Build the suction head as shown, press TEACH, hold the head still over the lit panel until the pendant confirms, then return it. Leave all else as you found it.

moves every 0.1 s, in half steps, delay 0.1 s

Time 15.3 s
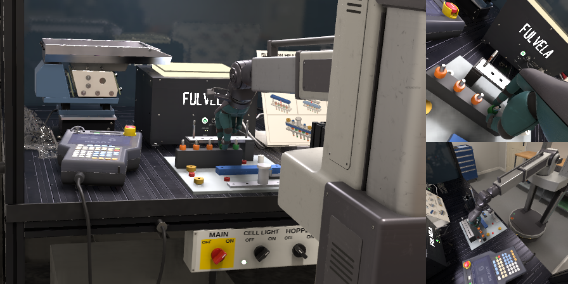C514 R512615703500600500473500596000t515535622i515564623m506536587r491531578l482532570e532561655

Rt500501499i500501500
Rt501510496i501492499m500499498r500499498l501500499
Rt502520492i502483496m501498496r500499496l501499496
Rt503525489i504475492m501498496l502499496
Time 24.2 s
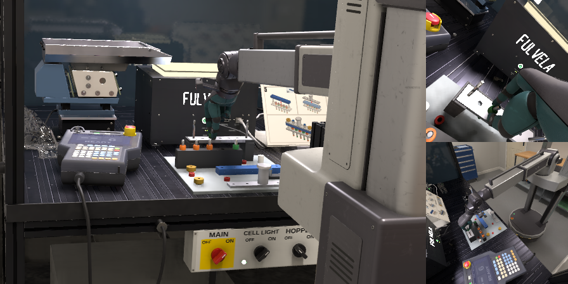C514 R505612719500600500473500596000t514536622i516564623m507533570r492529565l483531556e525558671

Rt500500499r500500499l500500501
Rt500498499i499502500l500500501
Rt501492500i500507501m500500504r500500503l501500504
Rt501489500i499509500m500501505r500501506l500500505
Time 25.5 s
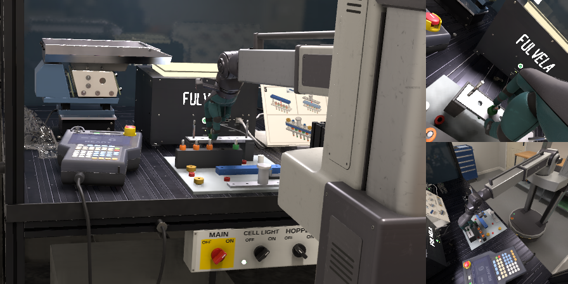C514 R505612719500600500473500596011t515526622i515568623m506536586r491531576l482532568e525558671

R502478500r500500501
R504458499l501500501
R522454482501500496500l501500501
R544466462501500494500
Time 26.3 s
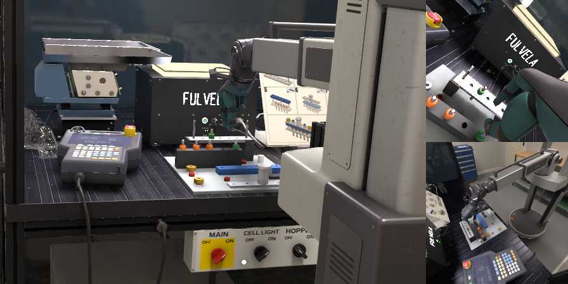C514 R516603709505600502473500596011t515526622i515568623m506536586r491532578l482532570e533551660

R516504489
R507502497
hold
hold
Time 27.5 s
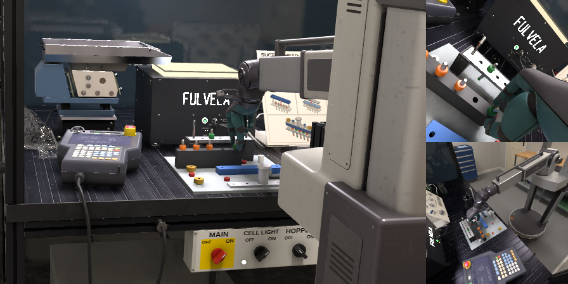C514 R520615706507600502473500596011t515526622i515568623m506536586r491532578l482532570e537560657

hold
Rt500501501i500497500
Rt500504500i500494499
Rt500505500
Rt500505500
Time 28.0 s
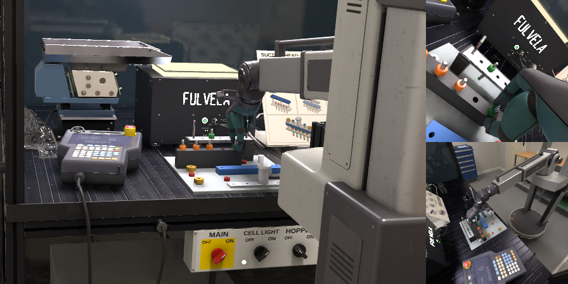C514 R521615706507600502473500596007t515528622i515564622m506536586r491532578l482532570e537561657

Rt500504500i500501500
Rt500504500
Rt500505500
R500500500i500501500
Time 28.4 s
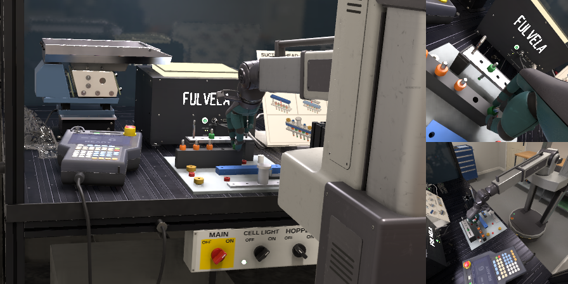C514 R521615706507600502473500596002t515533622i516564622m506536586r491532578l482532570e537561657

Rt500504500i499503501
Rt501508497i500497500m500500499r500499498l501500499
Rt502517493i502486497m501498496r500499496l501499497
Rt504523488i504477493l502499496
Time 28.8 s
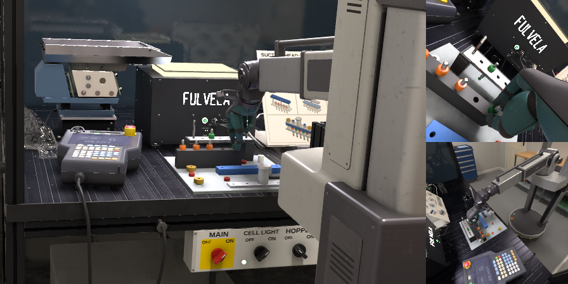C514 R520615706507600502473500596000t515536622i515564623m506536586r491531578l482532570e537561656

Rt503522489m500498496r500499496l502499496
Rt503525488i504477492m500498496r500499496l502500496
Rm500498496r500499496l501499496
Rm500499496r500499496l501499496
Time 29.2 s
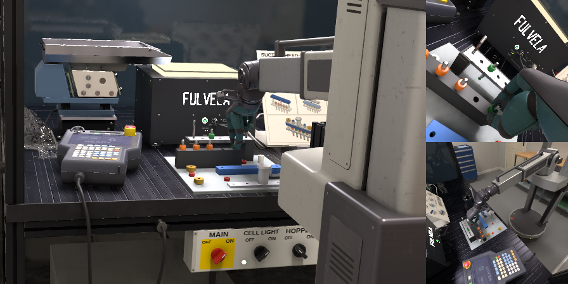C514 R520615706507600502473500596000t515537621i518562622m506533581r492530573l484531564e537561656

Rm500499496r500499496l500499496
R502496502t505525488m500499496r500499496
R502478502t505519493i499485496m501499496r500499496l500500498
R500454502t505516494i498488497m501499496r500499496l501501498
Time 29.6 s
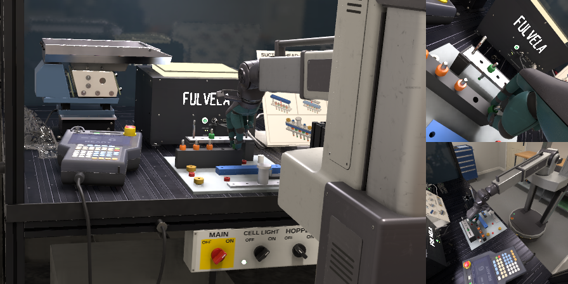C514 R521615706507600502473500596000t513538621i519562622m506532576r492529569l483530560e537561657

R500428500t506518493i500485496m500499496r500500496
R501416504t505517494i501488497m500500496r500500496l500501499
R497426524t502513495i501492498l500501499
R491448547t501514495i501491498m500501498r500500497
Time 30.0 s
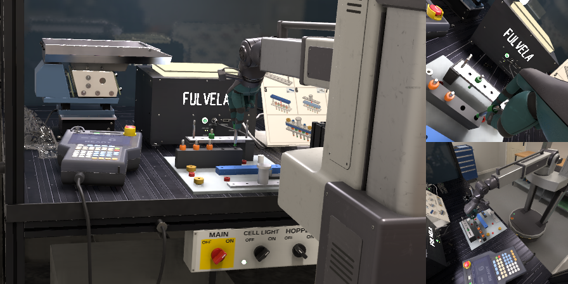C514 R520600707506600502473500596000t517537622i516563622m507532572r492528566l483531557e537549656

R485478568m500501498
R484504574500502498500t500513495i501490498r500501498
R489520557i502488497
R494524529t500514494i502485497
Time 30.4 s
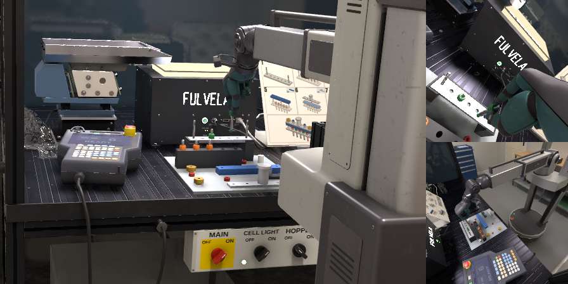C514 R517596720508600501473501596000t517538622i515564622m507533570r492529564l483531556e533544669

R500516510t501517493i503482496
hold
Rt501518492i503482495
Rt501519492i502483495
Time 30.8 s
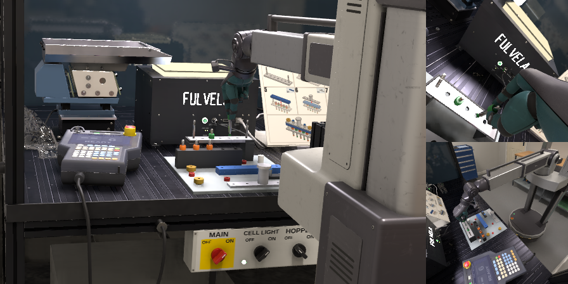C514 R517599723508600502474500596000t517538622i516563622m507533570r492529564l483531556e532547673

hold
R500500502
R497502504
R498504502
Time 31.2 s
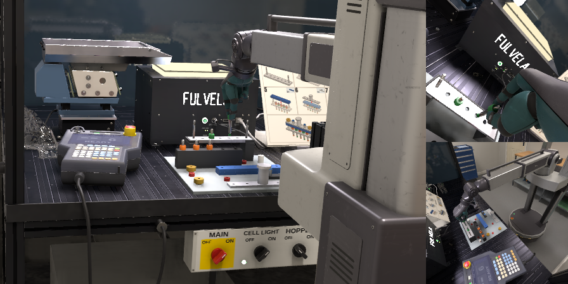C514 R517599723507600502474500596000t517539622i515564622m507533570r492529564l483531556e532547673

R500506500
R502506500
R502508502
R502508502t500518492
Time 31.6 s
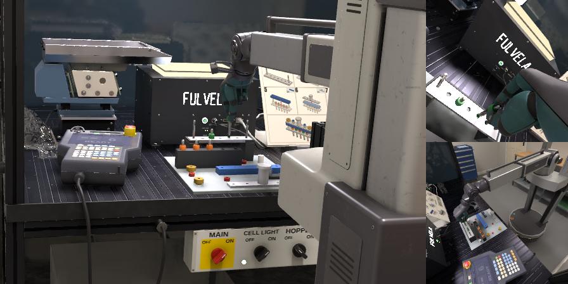C514 R516601723507600502474500596000t517539622i515564622m507533570r492529564l483531556e532548673

R502510500
R502500500t500519492i503480495
Rt501521490i504477493
hold
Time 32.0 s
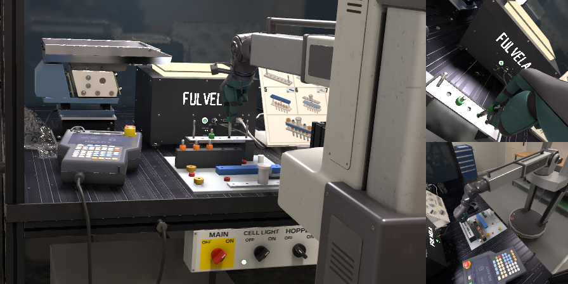C514 R516601723507600502474500596000t515539622i515564622m507533570r492529564l483531556e532549673

hold
hold
hold
hold
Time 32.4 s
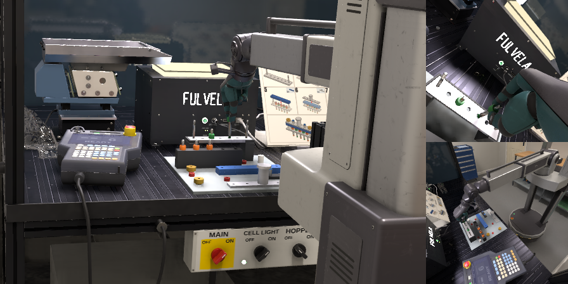C514 R516601723507600502474500596000t514539622i517564623m507533570r492529564l483531556e532549673

R502496500t505527486i504471489
R502492500t505528485i504470489
Rt505529484i504470488
hold
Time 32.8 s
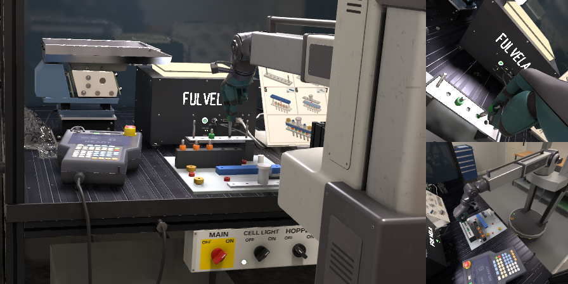C514 R516600723507600502474500596000t514539622i517563623m507533570r492529564l483531556e532548673

R500498500
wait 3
R502500502
R500502502
R500506502t506528485i504469488
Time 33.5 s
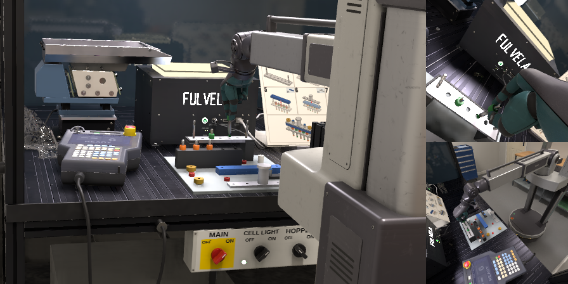C514 R516600723507600502474500596000t514539622i517564623m507533570r492529564l483531556e532548673

R500508502
R502508502
R502508500
R502500500t505531482i506466486
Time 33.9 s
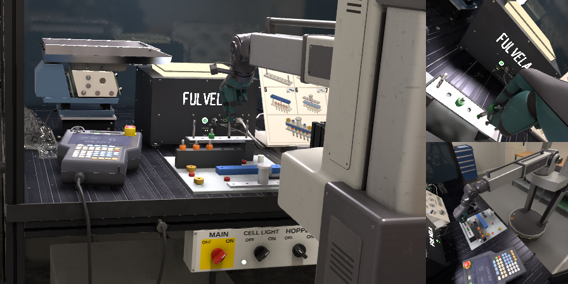C514 R516601723507600502474500596000t516539622i516564622m507533570r492529564l483531556e532549673

Rt506533481i507465485
hold
hold
hold
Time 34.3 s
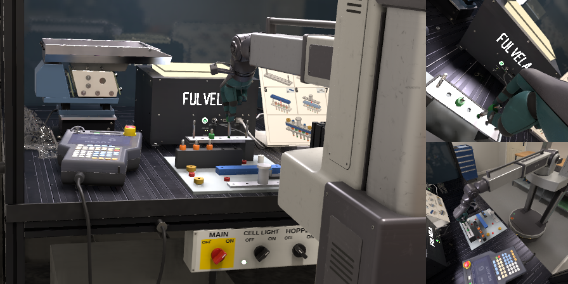C514 R516601723507600502474500596000t516539622i516563622m507533570r492529564l483531556e532549673

hold
R500496500
R500492500
hold
